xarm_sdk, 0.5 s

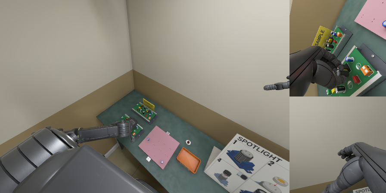R 480 -162 582, 46 57 -68, 77 -64 -1, 81, tips 13 -10 103, 18 89 104, 3 90 105, -11 90 102, -24 88 86. L 389 293 79, 4 34 -94, -99 17 1, 9, tips 12 -27 104, 20 -49 105, 5 -48 105, -9 -36 47, -18 -35 43. Base. Camera 122 39 756, 60 34 -72, 49 -87 0
right.set_servo_cartesian([479.5, -162.1, 582.0, -178.8, -47.4, 49.7])
right.set_gripper_position(850)
right.move_thumb(12.6, -10.4, 103.3)
right.move_index(17.7, 89.0, 104.3)
right.move_middle(3.3, 89.6, 105.3)
right.move_ring(-10.6, 89.9, 102.2)
right.move_little(-23.7, 87.9, 85.8)
left.set_servo_cartesian([388.6, 293.0, 79.2, 179.2, 20.1, -99.8])
left.set_gripper_position(95)
left.move_thumb(12.3, -27.1, 104.1)
left.move_index(19.6, -49.2, 105.1)
left.move_middle(4.6, -48.2, 104.9)
left.move_ring(-8.9, -36.3, 46.7)
left.move_little(-18.3, -35.1, 42.9)
base.move(0.0, 0.0, 0.0)

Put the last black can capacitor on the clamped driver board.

right.set_servo_cartesian([479.6, -162.0, 582.0, -178.8, -47.4, 49.7])
left.set_servo_cartesian([384.8, 321.7, 71.1, 178.8, 20.5, -80.5])
left.set_gripper_position(0)
left.move_thumb(12.9, -38.8, 100.3)
left.move_index(18.6, -43.4, 103.1)
left.move_middle(4.5, -42.4, 102.2)
left.move_ring(-9.1, -36.5, 46.4)
left.move_little(-17.7, -34.3, 43.6)
base.move(-0.1, -0.1, 0.0)
